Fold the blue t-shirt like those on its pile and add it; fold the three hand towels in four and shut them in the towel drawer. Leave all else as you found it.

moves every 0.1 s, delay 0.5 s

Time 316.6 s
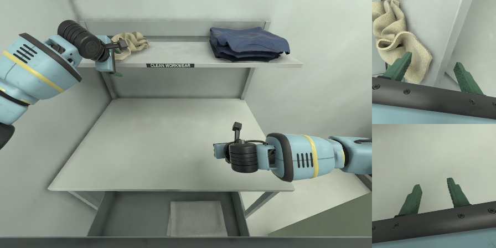C543 R542617343499571571600494507051e618560291 L431552403499557582501582443084e396547295 E500543

L500502500
L500503500
hold
L500502500
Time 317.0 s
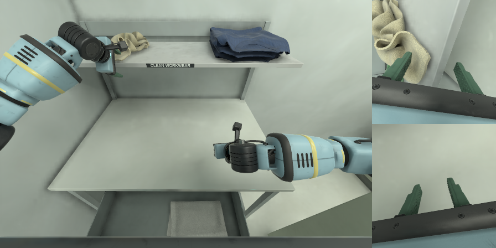C543 R542617343499571571600494507051e618560291 L431553403499558582501582442084e396548295 E500543

L500502500
L500503500
L500503500
L500502500
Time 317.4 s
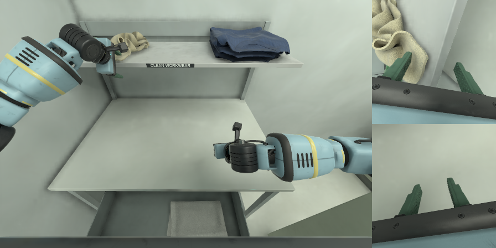C543 R542617343499571571600494507051e618560291 L431554403499558582501582442084e396548295 E500543

L500502500
L500502500
L500502500
L500503500
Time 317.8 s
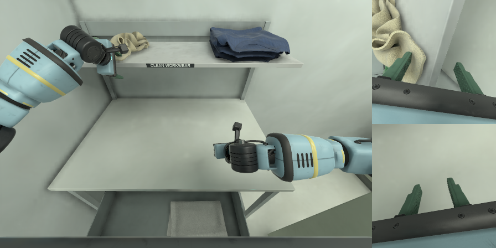C543 R542617343499571571600494507051e618560291 L431555403499558582501582442084e396549294 E500543

L500503500
L500500500
hold
hold
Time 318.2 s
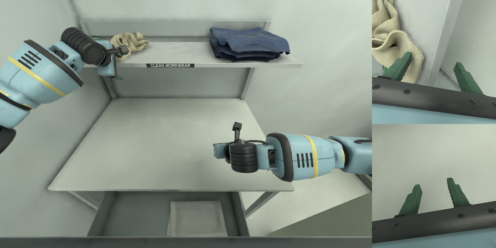C543 R542617343499571571600494507051e618560291 L431556403499557582501582443084e396549294 E500543

L500500500500500500500
hold
hold
hold
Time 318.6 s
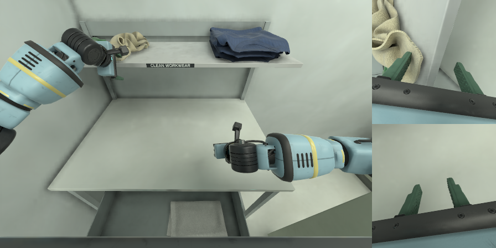C543 R542617343499571571600494507051e618560291 L431556403499557582501582443084e396550294 E500543

L500501499
L500501498
L500501497
L500501495
L500501493
L500501491
L499501490
L500501489
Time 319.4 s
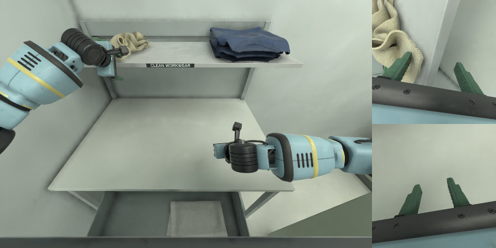C543 R542617343499571571600494507051e618560291 L431556402499557582501582443085e395550294 E500543

L500502489
L500502489
L500501489
L499501490
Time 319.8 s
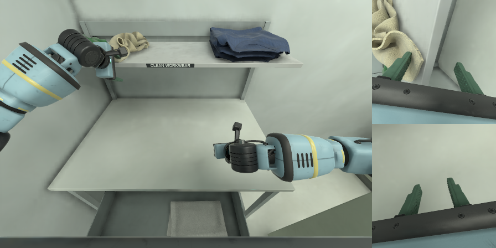C543 R542617343499571571600494507051e618560291 L431556399499557582501582443085e392550292 E500543

L500501492
L500501493
L500501495
L500501496
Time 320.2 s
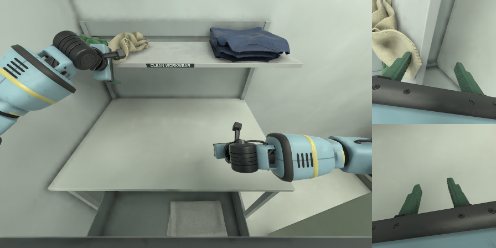C543 R542617343499571571600495507051e618560291 L431556394499557582501582443085e390551290 E500543

hold
hold
hold
hold
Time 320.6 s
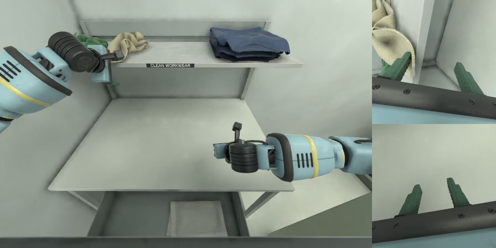C543 R542617343499571571600494507051e618560291 L431556391499557582501582443085e387552288 E500543

hold
L500500500500500500490
L500498500
L500497501499500500480
L500498501
L500497501499500500490
L500495502
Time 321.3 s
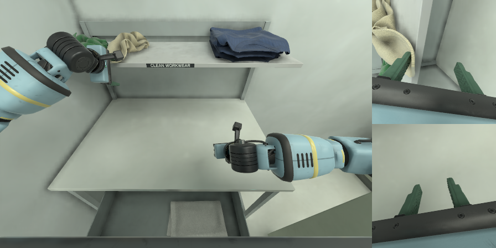C543 R542617343499571571600494507051e618560291 L431556390499557582501582443084e387552288 E500543

L500494502500500500490
L500494502
L500495503500500500489
L500495503
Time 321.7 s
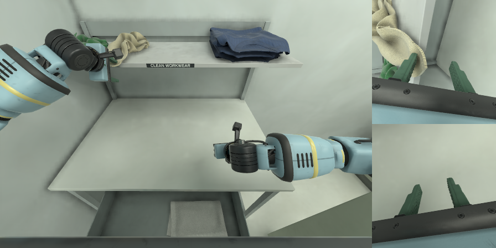C543 R542617343499571571600494507051e618560291 L431555390499557582501582443054e387551288 E500543

L500495503500500500490
L500496503
L500496503500500500490
L500495504
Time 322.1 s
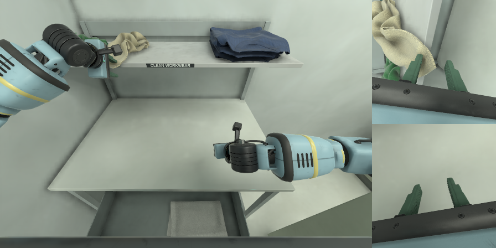C543 R542617343499571571600494507051e618560291 L431552391499557582501582443034e388550289 E500543

L500495504500500500493
L500496503500500500493
L500496503
hold
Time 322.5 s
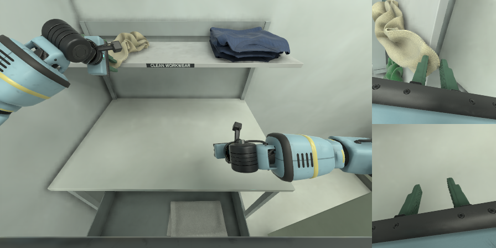C543 R542617343499571571600494507051e618560291 L431550392499557582501582443017e389549289 E500543

hold
hold
hold
hold
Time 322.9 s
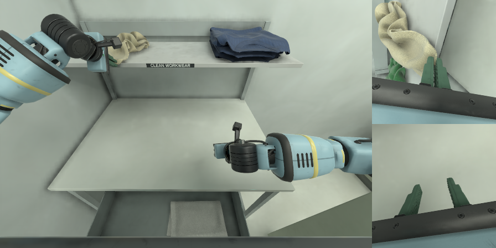C543 R542617343499571571600494507051e618560291 L431548394499557582501582443004e391547291 E500543

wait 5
L500497500
L501493501
L502489501500501499500
L503487500500501499497
L502484500500500499500
L503481501500500499500
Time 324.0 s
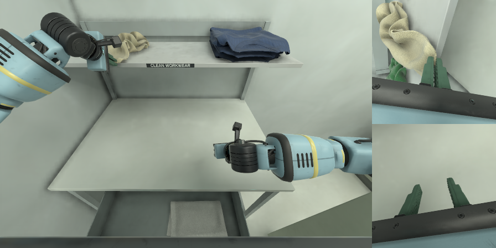C543 R542617343499571571600494507051e618560291 L431547394499557582501582443004e391547291 E500543

L504479501500501498500
L505477501
L505474501500501499500
L507473501499501498500
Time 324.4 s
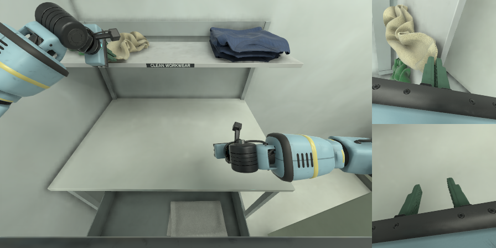C543 R542617343499571571600494507051e618560291 L432543394500557582501582443003e392545292 E500543

L508472501500501498500
L508471500500501498500
L508471500500501498500
L510469500501501497500
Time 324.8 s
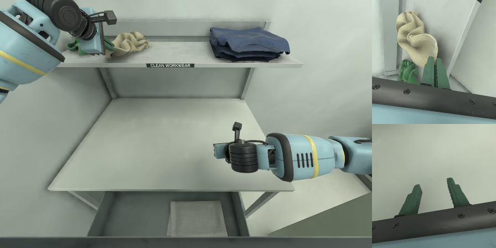C543 R542617343499571571600494507051e618560291 L434531395503557582502582443003e396539294 E500543

L511469501501501497500
L511470501500501498500
L512471501500501498500e516477501
L512471500501502497500
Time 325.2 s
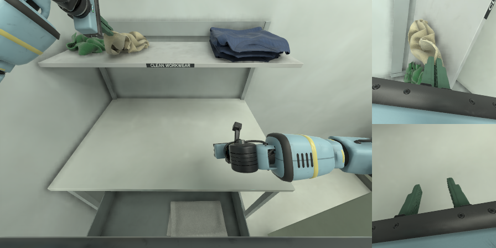C543 R542617343499571571600494507051e618560291 L437519395506557582504582442003e402532297 E500543

L512472500
L512473501501501498500
L513476501501501497500
L512478501
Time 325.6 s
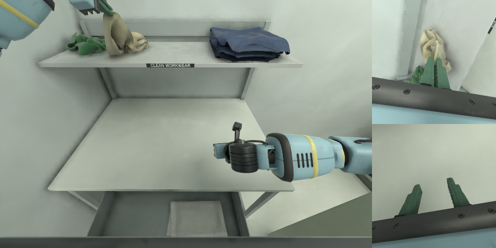C543 R542617343499571571600494507051e618560291 L442505395509557582506582443003e409522298 E500543

L510480501500501498500
L509482500
L508485500501500499500
L507487501501500499500
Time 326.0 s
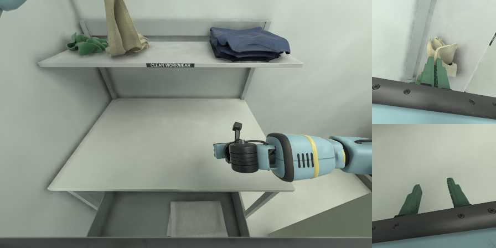C543 R542617343499571571600494507051e618560291 L448493396514555582508582443003e417514298 E500543

L506490501
L505493500500500499500
L502496500500500499500
hold
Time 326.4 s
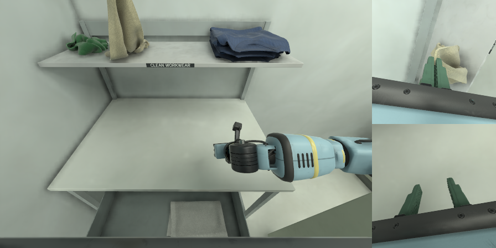C543 R542617343499571571600494507051e618560291 L452485396515555582509582444003e425507297 E500543

hold
hold
hold
hold
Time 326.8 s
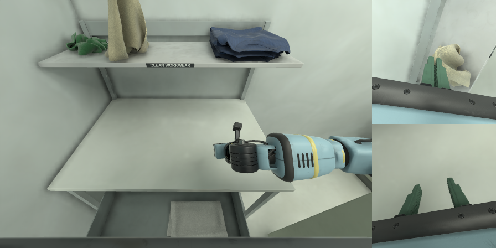C543 R542617343499571571600494507051e618560291 L454482396516554582510582444003e429504296 E500543

hold
hold
hold
hold
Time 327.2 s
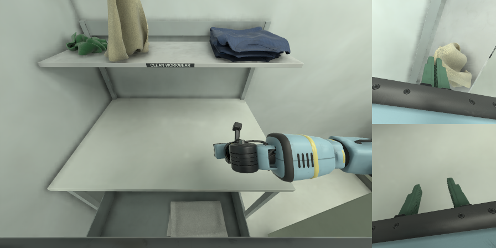C543 R542617343499571571600494507051e618560291 L454482396517554582510582444003e429504296 E500543

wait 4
R500500500501500500500 L501498499500500500510
L503497498500501500504
R500499500502499501500 L504496498500501499500
R500499500502499501500 L504495498
R500499500503499501500 L506494497499500499500
R499498501503499501500 L507494496
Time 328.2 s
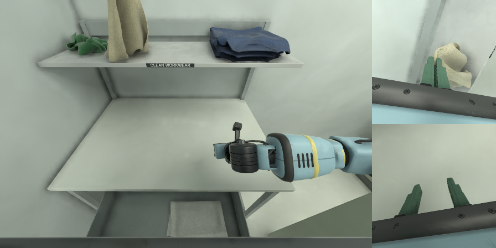C543 R542617343499570571600494507051e618560291 L454482396516554582510582444011e429504296 E500543

R499498500503499501500 L508494495500501499500
R499498500504499501500 L507493495500501498500
R499498500505499501500 L508492495
R499496500505498501497 L510491494500501499500
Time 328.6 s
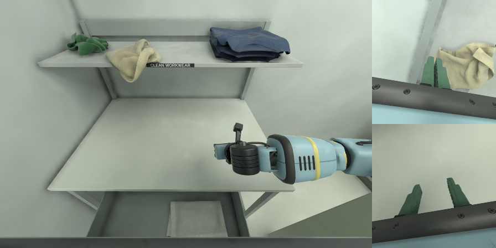C543 R542617343497568574600495508051e619561290 L456480395518555582510582443004e432502295 E500543

R499496499505498501500 L511491493499501499500
R499496499506499501500 L510491493499501498495
R499495499506499501500 L511490492500501498500
R499494499506498501500 L512491492499501498500
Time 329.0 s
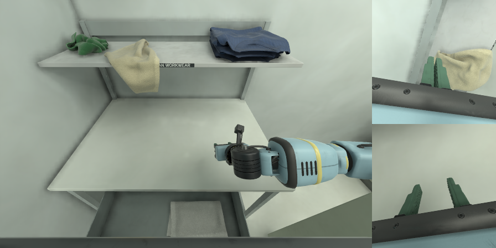C543 R542616343495563577600497509051e620562289 L459476393520555581512581443004e434499294 E500543

R499493499506498502500 L513491491499501498500
R499493498506498502500e503499497 L514491490500501498500
R498492498507498502500 L513492491500502498500
R498491498507498501500 L512493490499502498500
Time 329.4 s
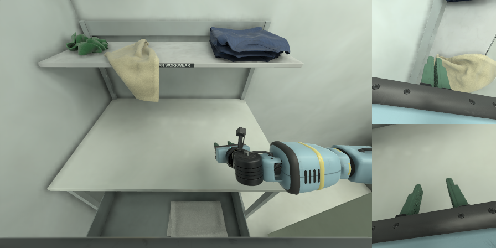C543 R541614343493557582599497511048e620563288 L463473390522555581512580442004e437497293 E500543

R498492497507498501500 L513494490499501498500
R498490498508498502497 L515494489499501498500
R498490497507498502500 L515496488499502498500
R497490496507497502500 L514497488499502497500
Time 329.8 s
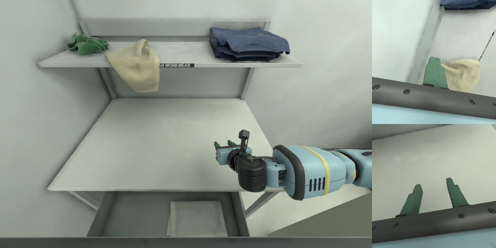C543 R541610342488547587599499514048e622564286 L470468386526554580514580441000e441494291 E500543

R497490497508497502500 L512499489
R497489497508498502500 L513500489499501498500
R497488496509498502500e501501498 L514500488
R496487494509497502500 L513500488499501499500
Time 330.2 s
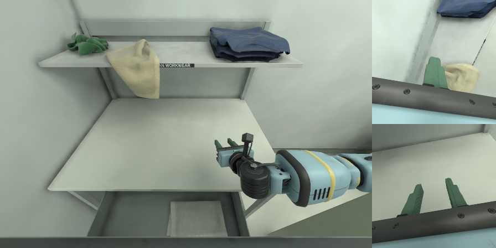C543 R540606341484537591599500517045e623565285 L476466381529555578515578440000e441493290 E500543

R495485494508497502500 L512500488498501499500
R494486493508498502500 L512501488498501499500
R494485493508498502500 L513499488499501499500
R494484493508497501500 L512500489499501499500
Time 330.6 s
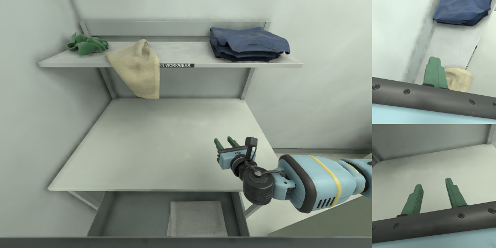C543 R539602340480527594598501520045e625566283 L482466377532555577517577438000e440495291 E500543

R494484493507498501500e499500502 L512500488499501499500
R494486492507498502500e497500503 L511500489499501499500e498498499
R493486492507498502500 L510500490499501499500
R494485493506498502500 L508499490499501499500
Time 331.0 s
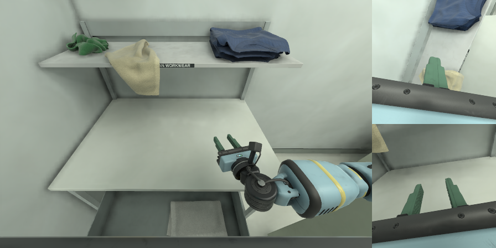C543 R536595336475513596597501525045e625568282 L488466371534556576517575437000e440496292 E500543

R495487494505498501500 L509501490499501499500
R495488494505499501500 L509501491499500499500
R495489494505499501500 L507500493499500499500
R496490495505499501500 L506500494
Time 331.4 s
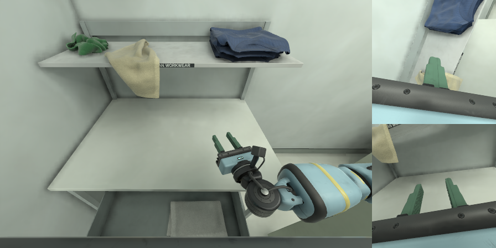C543 R534589333472503596596501528045e625568283 L492466366535556575517574436000e440496292 E500543

R497491496504499501500 L505500494499501500500
R497493496503499501500 L505500494
R497494496502499501500e498497503 L504500495
R497495497502499500500 L503500497500500499500
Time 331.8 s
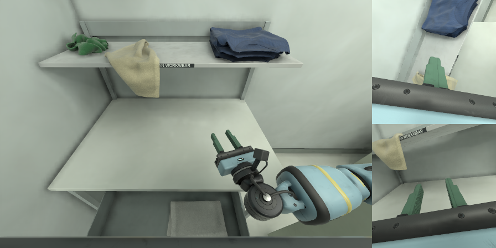C543 R531583330470494595595500530045e624569283 L496466362537557573518573434000e440495292 E500543

L501500499
R500500500500500500500
hold
hold
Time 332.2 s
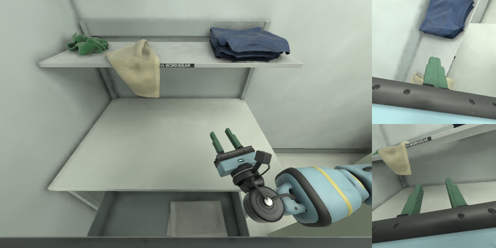C543 R530579328469489594595500531045e623569284 L499466360538557573518573434000e440495292 E500543

E500491
E500470
E500445
E500433
E500444
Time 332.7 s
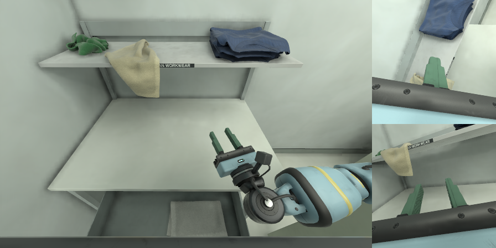C543 R530579328468488594595500532045e623568284 L499466359538557573518572434000e440496292 E500543

hold
hold
hold
hold
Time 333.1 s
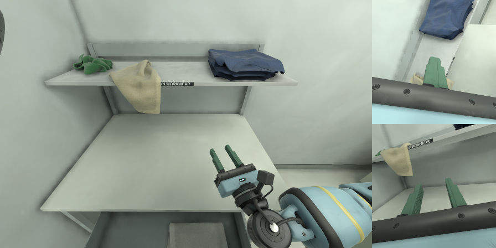C532 R530582326469488594595500532045e623572282 L499470357538557573518572433000e440499290 E500533

hold
hold
hold
hold
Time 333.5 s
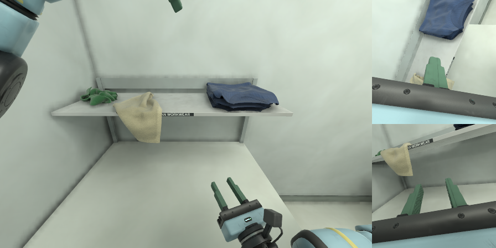C526 R530585325469488594595500531045e623575281 L500472357538557573518572433000e440502289 E500526

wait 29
R499500502 L497504501500500499500
R497500503499499499500 L494508502500499498510
R496500504498498499500 L491511503500499497506
R495500506497498499500 L490513502501499497500
R495501507497498499500 L489517503501499496500
R493501507496498498503 L487519503500498495506
R493502509496498498500 L485522504500498494500
R492502510496497498500 L484523503501498493504
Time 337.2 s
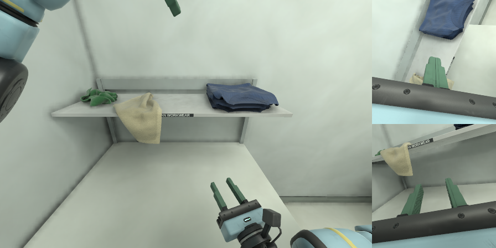C526 R529585326468489594595500532045e623574281 L498474357539557573520572434006e438504291 E500526

R491502511495496497500 L482527503501498493500
R489501512494496497500 L482528503501498492503
R489501513494496497500e495487508 L481530503501497491500
R488501514494496497503e494486509 L481532503501497491504e470535499
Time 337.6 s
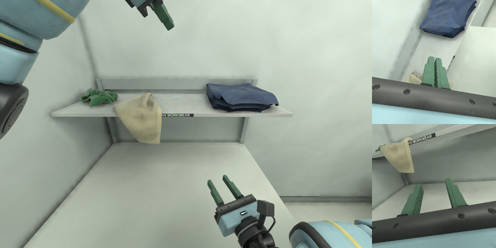C526 R526585329465495593594499535048e622571283 L493482358541553575527571435006e426515296 E500526

R487502515494496497500e493487508 L481534502501497491500e470536495
R486502516493496497500e493486508 L481535501501497491504
R486502517493495497500e492486509 L482536502501497490500
R486503518493495496500e491486509 L484539502501497490504
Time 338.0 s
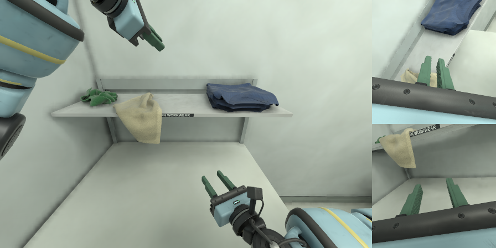C526 R522586334459503591591498541048e621567285 L485494359544546577537569438013e414530298 E500526

R485503519493495496500e489485509 L485538501502497490500
R484501519493495497504e488483509 L487536500502497489504
R484503519492495496500 L489540501501496489500
R484502520493495496500 L491539501501496489503
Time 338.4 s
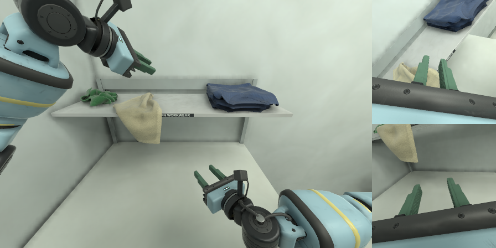C526 R516587341454514588588498547051e617561289 L476509360546538580550564441021e401547295 E500526

R483500520495494498500 L494538500502496489500
R483500520498494500500 L496539499502496488503
R483499521501494502500 L497538495502496487500
R483500520503494503503 L498536491502496486500
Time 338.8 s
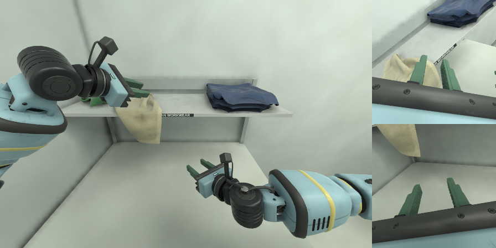C526 R509588349449526582584499554055e612554294 L470526360547528583563556446029e392565288 E500526

R483500520503494503500e487507507 L498535487502496487500
R483500521503494503500e486507507 L499534484502495487504
R483499520503494503500 L499532482502495488500
R484498519503494503500 L499531480502496489500
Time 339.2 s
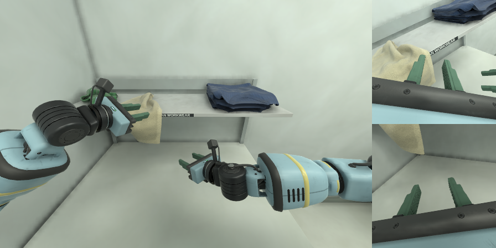C526 R501588358442531575579500561055e606552297 L468544360546517587575545451035e389582279 E500526

R485499519503495502500 L499530479502497489500
R486500518503495502500 L500528479502497489504
R487500516503495502500 L500525481501496490500
R488500515502496502500 L501524482501497491500
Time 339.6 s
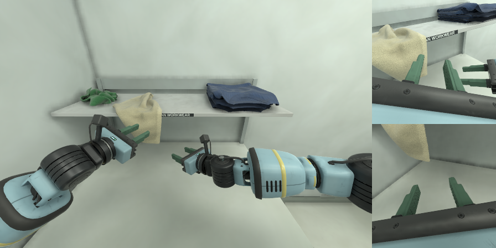C526 R493588367434525571573501568058e599556300 L467559353542506590586529458039e391600266 E500526

R488499514502497502500 L500521483501497493500
R489499513502497502503 L500519483501497493500
R491500511502497501500 L500516486501498494500
R493500509501498501500 L501514489501498495503
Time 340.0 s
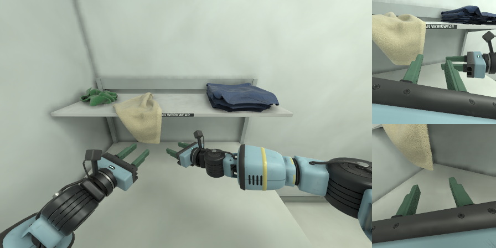C526 R487587375427520566567501574058e593561302 L467571343538496593592516463043e397616250 E500526

R494500507501498501500 L501511491501499496500
R496500505 L500509493501499497500
R498500503 L500505496
R499500501
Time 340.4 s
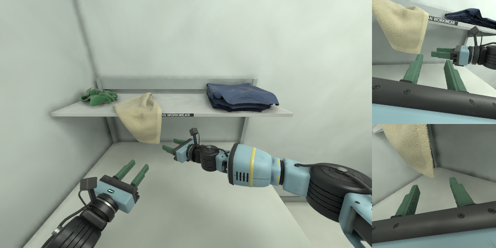C526 R481587381423516562563500577061e586565303 L467580336533491594594505468043e404625234 E500526

hold
hold
hold
hold
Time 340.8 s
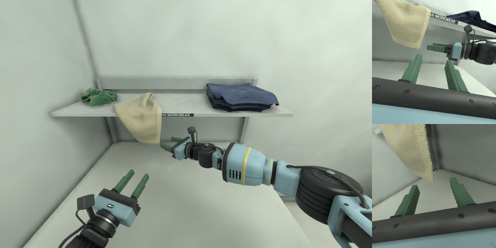C526 R479587384422514561561500579061e583567303 L467584332530488594595501469046e409628226 E500526

R497500502
R492501503
R487501505
R484502506
R481502507
R480503508500500500497
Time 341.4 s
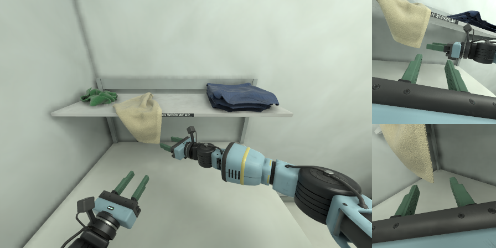C526 R479587384422514561561500579061e583567303 L467585332530488594595501469046e409628226 E500526

R481503508
R483502507
R486501505
R490501504
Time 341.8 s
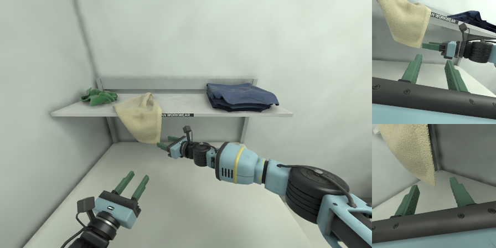C526 R473588387422514561561500579061e574568304 L467585332530488594595501469046e409628226 E500526

hold
hold
L500500500
R500500500
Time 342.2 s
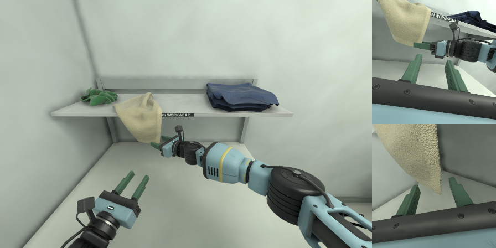C526 R465588390422514561561500579058e565569304 L467585332530488594595501470046e409628226 E500526

R500500500500499500482
hold
R500500500
hold
